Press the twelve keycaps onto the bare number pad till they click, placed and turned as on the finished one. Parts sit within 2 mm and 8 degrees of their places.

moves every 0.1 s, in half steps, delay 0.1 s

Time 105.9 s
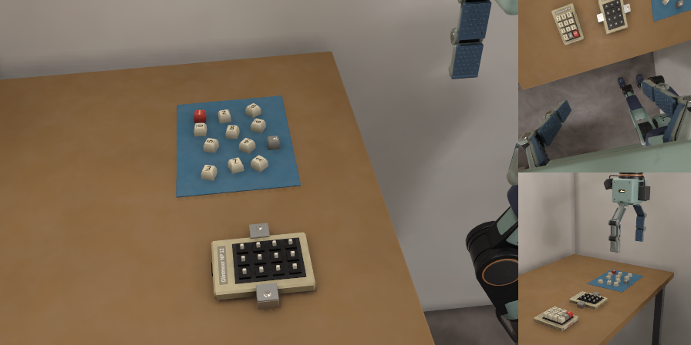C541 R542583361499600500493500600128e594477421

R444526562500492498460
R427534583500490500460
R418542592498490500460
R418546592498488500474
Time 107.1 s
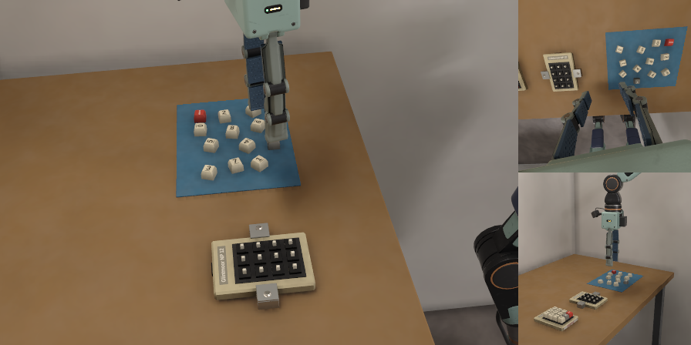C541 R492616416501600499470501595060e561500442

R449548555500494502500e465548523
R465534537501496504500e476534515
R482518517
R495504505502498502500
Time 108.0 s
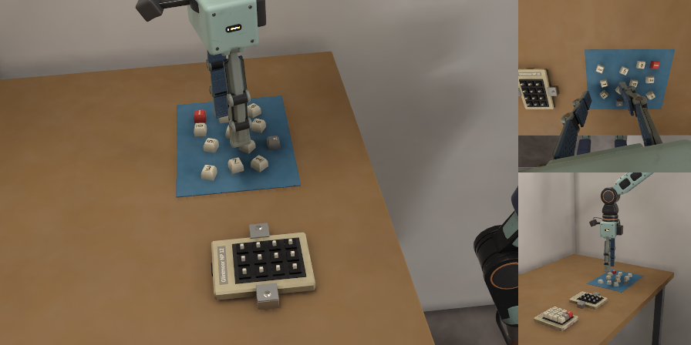C541 R484624424500600500466500594060e555508445

R500536498
R502552498
R502556498
R502548500
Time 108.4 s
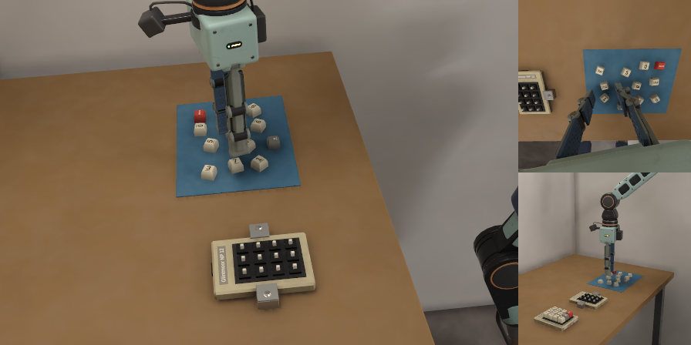C541 R484633424500600500467500594031e551513445

R500532500
R500518500
R500512500498500502489
hold
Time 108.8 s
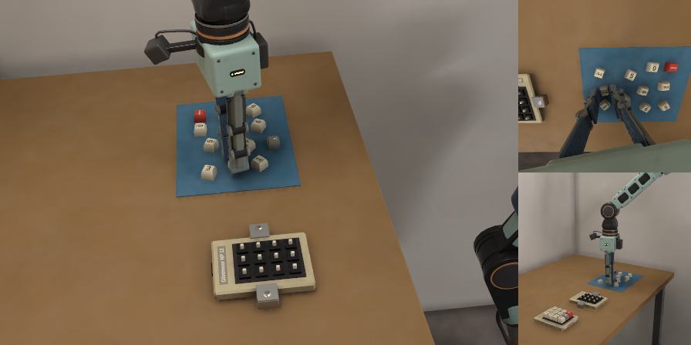C541 R484639424500600500467500594023e550516445

R500502500500500500500
hold
R500498500
R500484502500500500494
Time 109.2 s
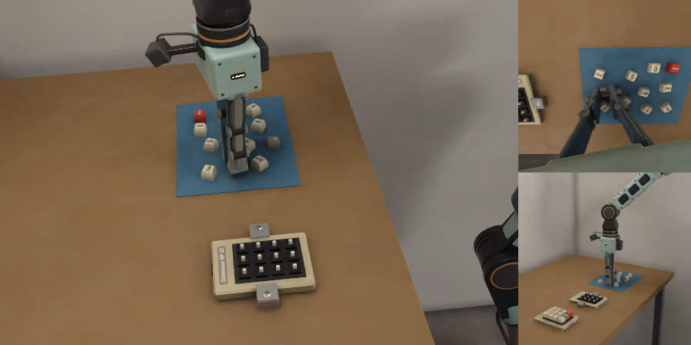C541 R484640424500600500467500594016e550516445

R499470496500496500500
R502462473500482500500
R505460447500462500500
R508464412500434500500
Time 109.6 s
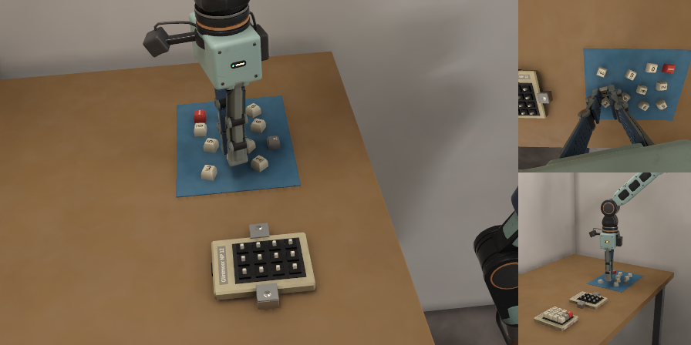C541 R484634422499600500462500592016e552513444

R510468382500412500500
R510478369500404500500e487516461
R510490367500404500500e480526458
R510504380500410500500e478534457
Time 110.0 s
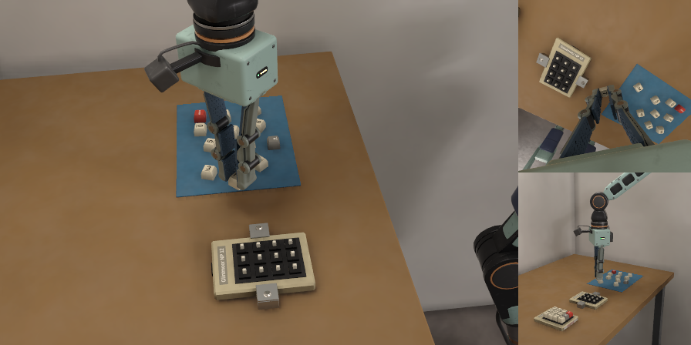C541 R487628399500600500417500555016e551513437

R508514394498422500500
R507516420498440500500
R505512447498460502500
R502506473498480502500
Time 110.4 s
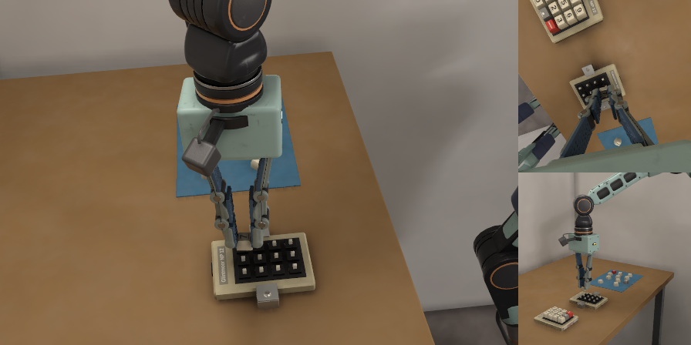C541 R489630375501600500400501496016e546521426

hold
hold
hold
R498504500500502500500
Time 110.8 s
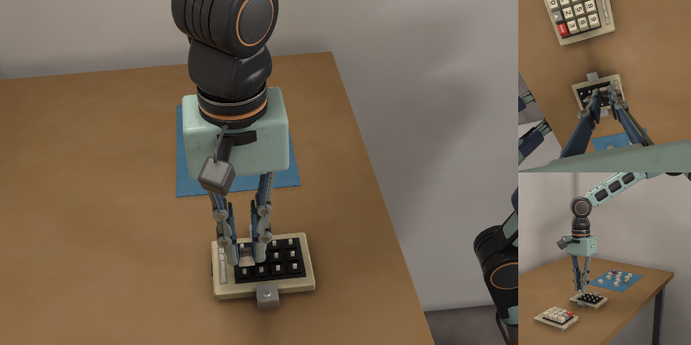C541 R489630373500600500400500490016e546521426

R494510499500504500500
R494514499
R498514500
R500514500
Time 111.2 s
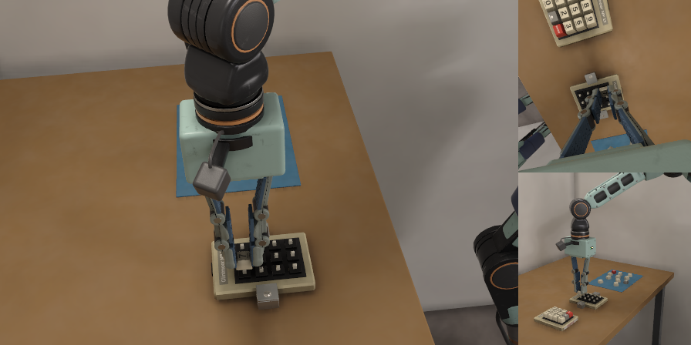C541 R488632372500600500400500492016e545523426

R502518500
R502522500
R500524500
R500528500
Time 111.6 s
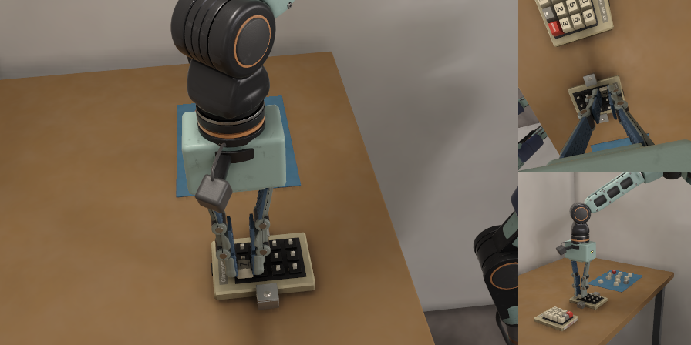C541 R488635372499600500400499492016e545524425

R500534500
hold
R500530500
R500518500
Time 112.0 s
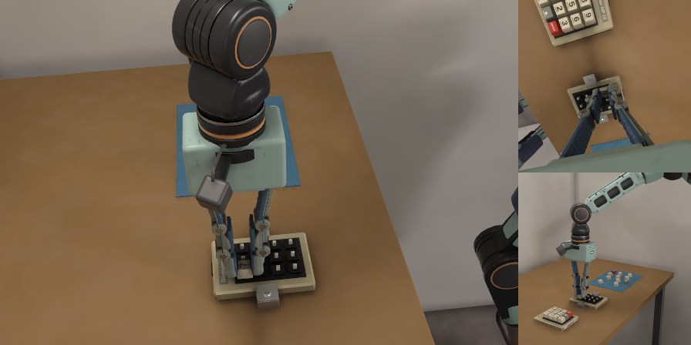C541 R488636373499600500400499492016e544525425

R500504500
R500502500
hold
hold
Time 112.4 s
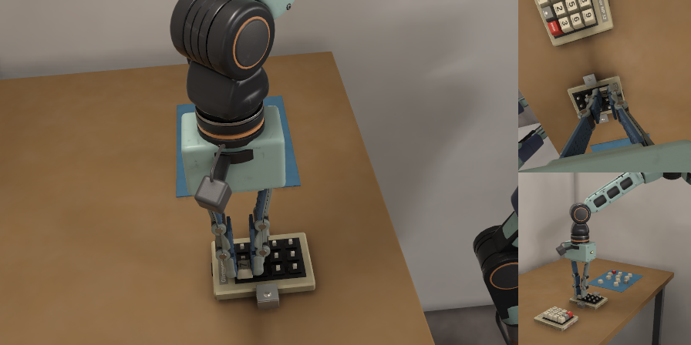C541 R488636373500600500400500492016e545525425

R500502500500500500511
hold
hold
hold
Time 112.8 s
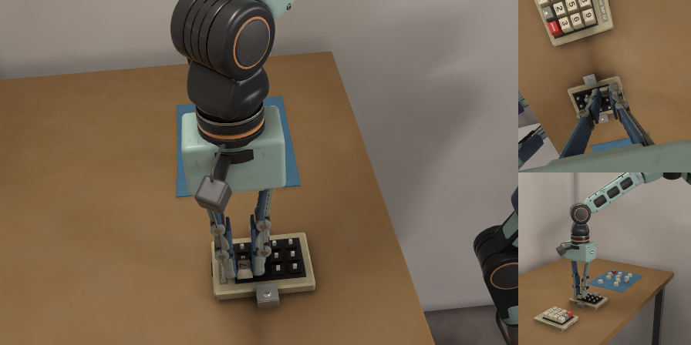C541 R488636372500600500400500492023e545525425

R500492500
R500478500
R498468512
R493470535500502500500
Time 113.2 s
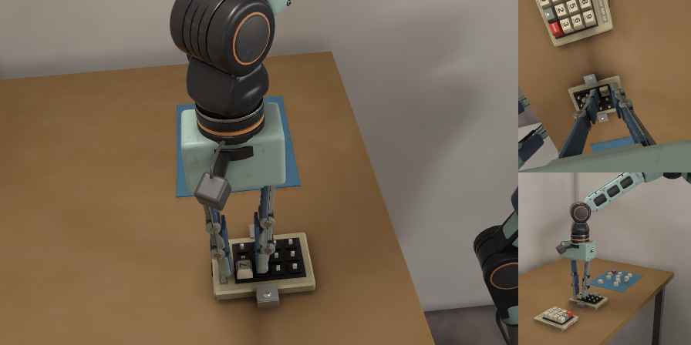C541 R488634372500600500400500492027e545523425

R483476567
R475482596500502500500e504490562
R471488615500504500500
R472494623500504498500
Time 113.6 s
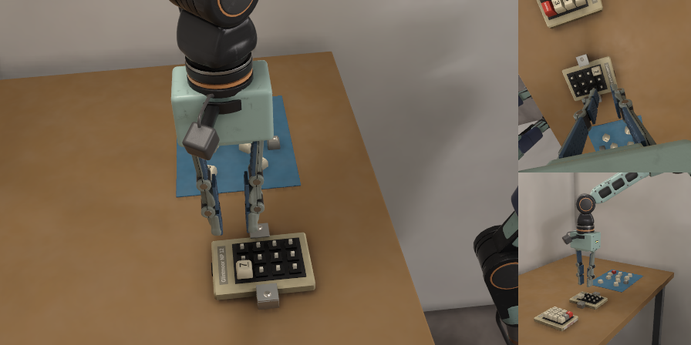C541 R485628386499600500400499493027e547520434

R472500621500504498500
R472506621500504500500
R472514621500506500500
R470518623
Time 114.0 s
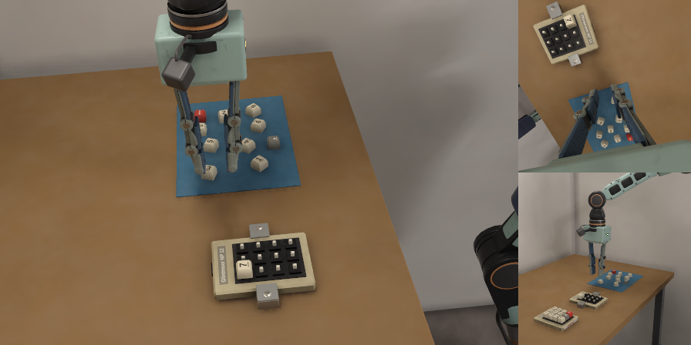C541 R479628412500600499400500497027e548520448

R473522615502504500500
R476526606502504502500e500532546
R479524586
R486518562500502500500
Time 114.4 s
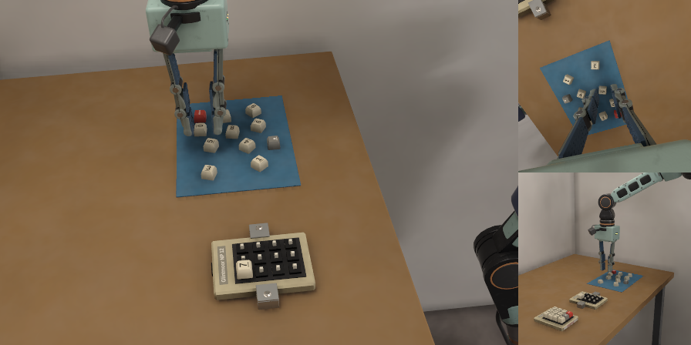C541 R473632437500600500400500500027e549526459

R491512538
R496506515
hold
hold
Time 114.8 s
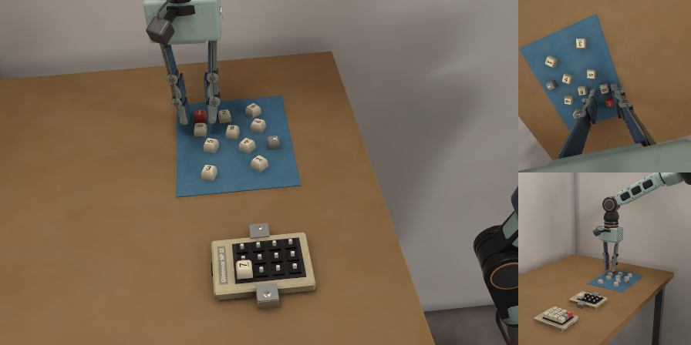C541 R471635446500600499400500501027e548530463

hold
hold
R502514500500500500496
R502524500
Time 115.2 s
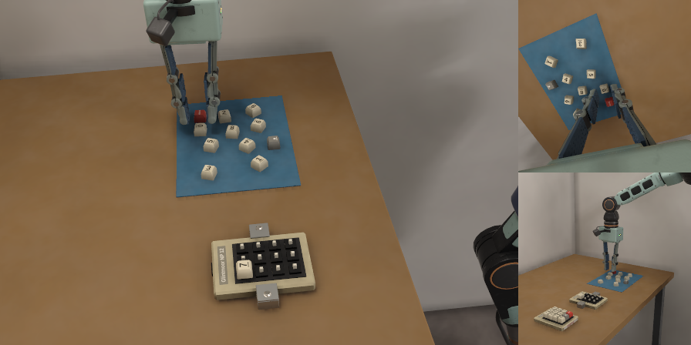C541 R471635446500600499400500501027e548529463

R502524500
R500512498502502502489
R500506498
R500500500500500500500
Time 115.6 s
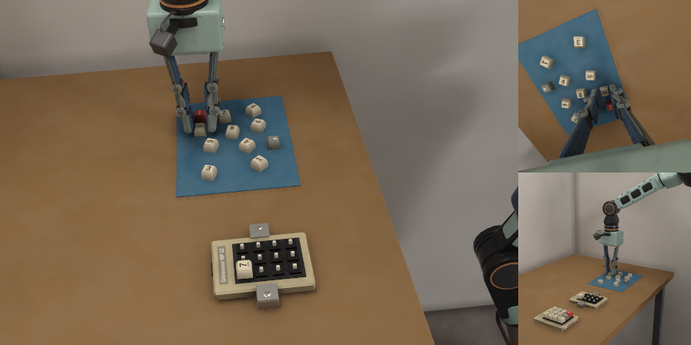C541 R471639446500600500400500501016e548531462

hold
R498498500
R500486500500500500495
R501472496500504500500
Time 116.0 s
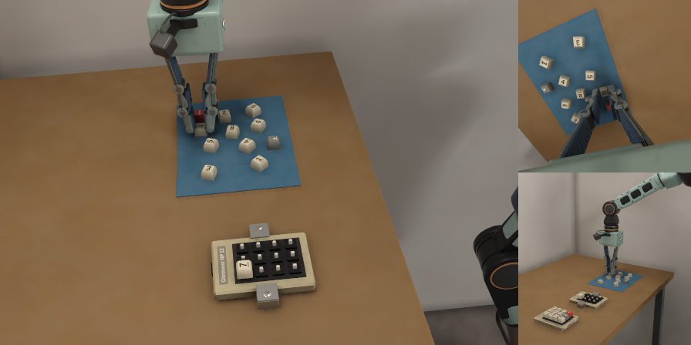C541 R471639446500600500400500501016e548531463

R508468483500520500500
R515472466500542500500
R524474440500570500500
R534476421500594498500
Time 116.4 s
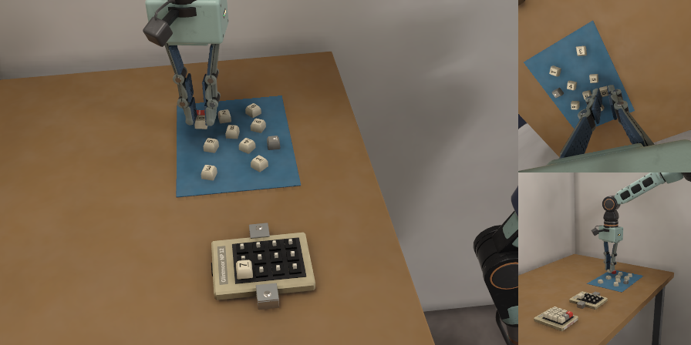C541 R473634442500600500401500517016e549525460

R538480410500606498500e508450440
R538484412500608498500e510454438
R539486416500606498500e511460434
R538488412500608498500e512464428
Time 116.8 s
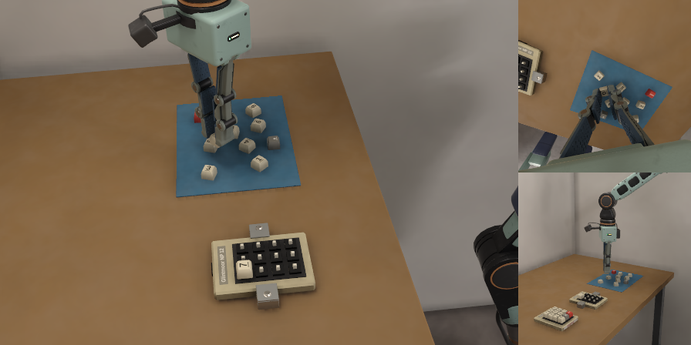C541 R480629425499600500438499579016e551514448

R538494412500608498500e512468426
R538496410500608498500e514472423
R538500412500608500500e516478423
R537502414500606500500
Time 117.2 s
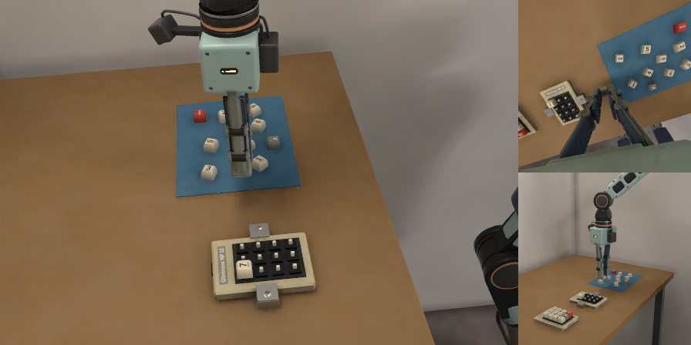C541 R490627403500600500524500597016e556506428

R539506414500608500500
R537508416500604500500
R536512420500598500500
R531512431500586498500
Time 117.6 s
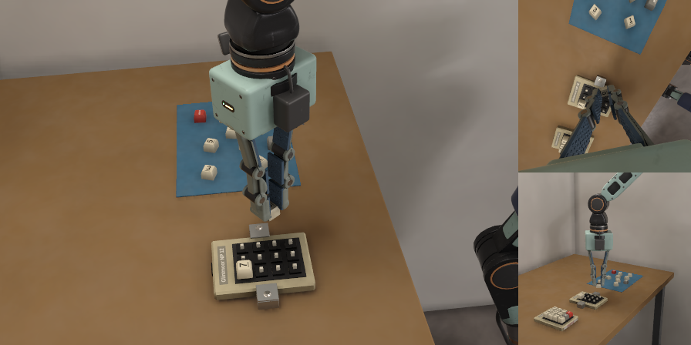C541 R498629384499600500586501551016e560504410

R523510446500566498500
R514508466500544500500
R508504483500522500500
hold
